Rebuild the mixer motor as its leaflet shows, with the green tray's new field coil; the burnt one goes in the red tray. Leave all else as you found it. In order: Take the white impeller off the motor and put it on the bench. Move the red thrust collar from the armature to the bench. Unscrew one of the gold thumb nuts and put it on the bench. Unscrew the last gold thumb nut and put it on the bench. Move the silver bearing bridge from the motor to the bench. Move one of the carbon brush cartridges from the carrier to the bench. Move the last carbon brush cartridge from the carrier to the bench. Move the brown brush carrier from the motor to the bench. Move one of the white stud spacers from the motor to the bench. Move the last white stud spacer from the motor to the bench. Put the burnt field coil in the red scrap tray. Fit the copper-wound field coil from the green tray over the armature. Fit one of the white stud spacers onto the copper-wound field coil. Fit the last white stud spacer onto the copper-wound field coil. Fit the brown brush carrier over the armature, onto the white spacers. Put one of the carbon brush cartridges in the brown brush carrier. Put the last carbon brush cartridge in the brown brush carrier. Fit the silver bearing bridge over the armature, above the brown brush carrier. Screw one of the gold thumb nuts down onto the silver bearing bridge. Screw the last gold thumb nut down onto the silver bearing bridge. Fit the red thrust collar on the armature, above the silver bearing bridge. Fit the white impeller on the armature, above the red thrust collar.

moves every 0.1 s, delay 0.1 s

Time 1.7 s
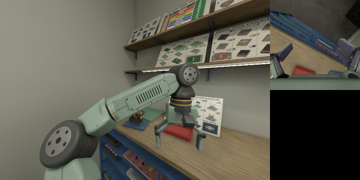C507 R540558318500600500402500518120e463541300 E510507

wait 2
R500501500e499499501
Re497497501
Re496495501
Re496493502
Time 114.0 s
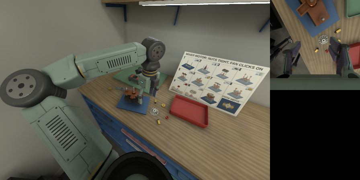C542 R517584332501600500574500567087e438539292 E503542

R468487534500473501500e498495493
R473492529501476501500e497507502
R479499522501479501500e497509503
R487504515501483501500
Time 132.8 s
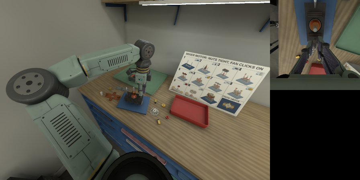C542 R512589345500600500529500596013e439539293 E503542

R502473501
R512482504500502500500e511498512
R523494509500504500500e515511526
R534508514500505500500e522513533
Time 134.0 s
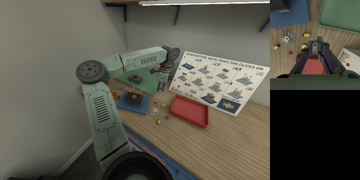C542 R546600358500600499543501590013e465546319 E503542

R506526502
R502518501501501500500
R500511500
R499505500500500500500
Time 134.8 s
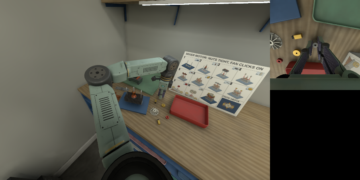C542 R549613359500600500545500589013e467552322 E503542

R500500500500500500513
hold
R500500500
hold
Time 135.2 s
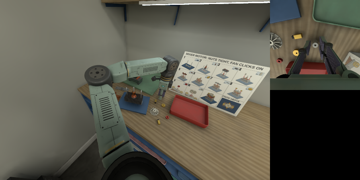C542 R549613359500600500545500589026e467552322 E503542

hold
R500499500
R500493500
R500488500
R500489500
R500492500
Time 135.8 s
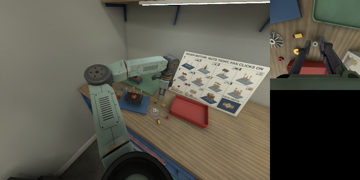C542 R549610359500600500545500589026e467551321 E503542

hold
hold
R500500500
hold
R500498500500500500540
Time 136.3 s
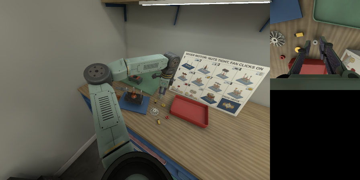C542 R549608359500600500545500589026e467550321 E503542

R499490500500500500540e499499499
R497480499500499500540
R490467498500498500540
R481457496500497500535
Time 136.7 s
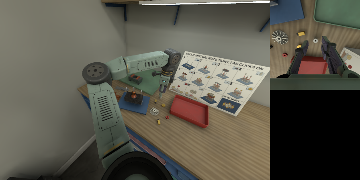C542 R548602359500600500544500590043e467548320 E503542

R470456493500497500500
R462463492500497500500
R455471491500496500500
R451476489499495500500e467495473
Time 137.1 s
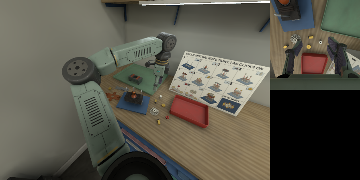C542 R534584356501600501540499592074e459540312 E503542

R449483488499495501500e467500473
R449489489499496501500
R454494490499496500500
R462498492499496500500
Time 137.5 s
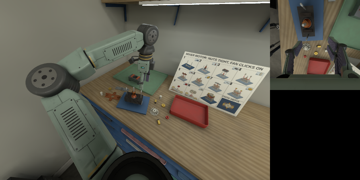C542 R513578351501600500533499594074e444539300 E503542

R472502494499497501500
R480504496499498501500
R488504498500498501500
R495503499
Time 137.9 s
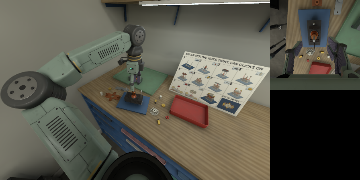C542 R501578349500600500529500596074e436541292 E503542

hold
hold
hold
R500509500
R500519500
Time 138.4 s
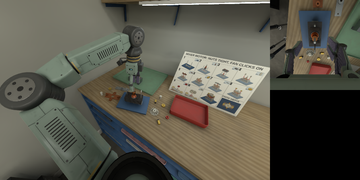C542 R501579349500600500529500596074e436541291 E503542

R499531500
R500537500
R500536500e493520502
R500531500
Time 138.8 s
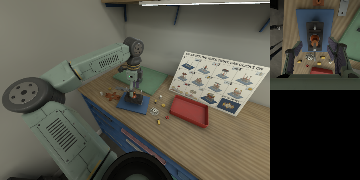C542 R501591349500600500529500596074e433546291 E503542

R500524500
R500518499
R500511499
R500505500
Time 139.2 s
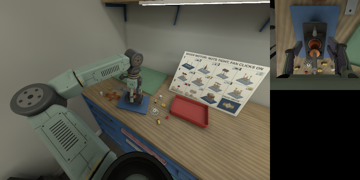C542 R501602349500600500529500596074e432552292 E503542

R500502500
hold
hold
hold
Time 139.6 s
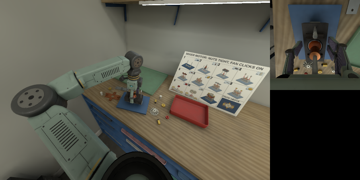C542 R501603349500600500529500596074e431552292 E503542

R500500500500500500473
hold
hold
hold
hold
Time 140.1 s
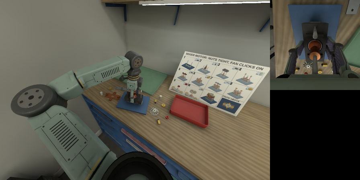C542 R501603349500600500529500596058e431552292 E503542

hold
hold
hold
R500496500
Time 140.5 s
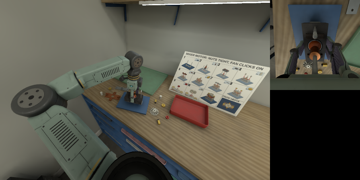C542 R501603349500600500529500596058e432552292 E503542

R500488500
R500477500
R500468500
R500463500
